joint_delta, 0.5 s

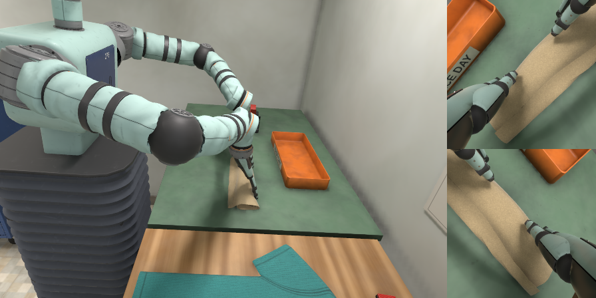R joints 79 39 -82 90 104 -88 94, 460 -78 865, -56 0 -83, 83 0 -56, 25, tips 47 87 63, 22 120 81, 4 129 85. L joints 80 39 -83 90 103 -87 94, 462 76 867, -55 0 -84, -84 1 55, 25, tips 47 -87 62, 22 -121 81, 3 -129 85. Torso joints 268. Base. Camera 416 -750 1357, 2 87 -49, 100 1 6

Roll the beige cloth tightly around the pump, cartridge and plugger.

R519533494582507489558499t500500500i501499501m500499501 L519533492585506489561501t500500500m501500500 B500500500
